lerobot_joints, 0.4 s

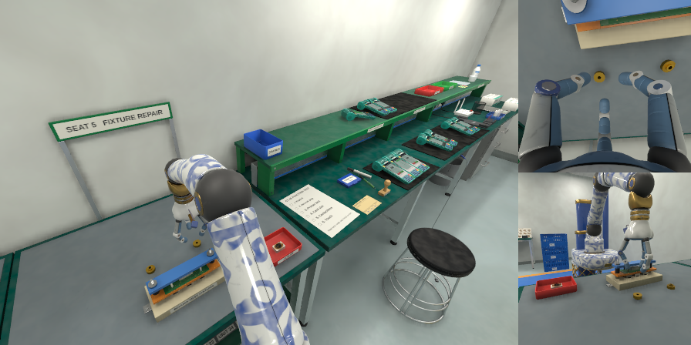R joints 10 41 8 76 -6 64 -55, 612 -47 108, 0 0 -100, 60 80 0, 48, tips 0 -32 147, 28 16 146, -28 16 147. Torso joints 431. Base. Camera 13 99 723, 68 -49 -54, -58 -81 0
{"j1.pos": 9.8, "j2.pos": 40.9, "j3.pos": 7.9, "j4.pos": 75.6, "j5.pos": -5.5, "j6.pos": 63.8, "j7.pos": -54.9, "grip.pos": 34, "thumb_x.pos": 0.0, "thumb_y.pos": -31.9, "thumb_z.pos": 146.7, "index_x.pos": 27.7, "index_y.pos": 16.0, "index_z.pos": 146.4, "middle_x.pos": -27.9, "middle_y.pos": 16.0, "middle_z.pos": 146.5, "t1.pos": 431.0, "forward.pos": 0.0, "left.pos": 0.0, "turn_left.pos": 0.0}

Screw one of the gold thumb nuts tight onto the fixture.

{"j1.pos": 13.5, "j2.pos": 49.3, "j3.pos": 12.6, "j4.pos": 71.8, "j5.pos": -11.1, "j6.pos": 59.6, "j7.pos": -78.4, "grip.pos": 27, "thumb_x.pos": 0.0, "thumb_y.pos": -30.0, "thumb_z.pos": 146.6, "index_x.pos": 26.9, "index_y.pos": 14.9, "index_z.pos": 146.3, "middle_x.pos": -26.1, "middle_y.pos": 14.9, "middle_z.pos": 146.4, "t1.pos": 431.0, "forward.pos": -0.1, "left.pos": 0.0, "turn_left.pos": 0.0}
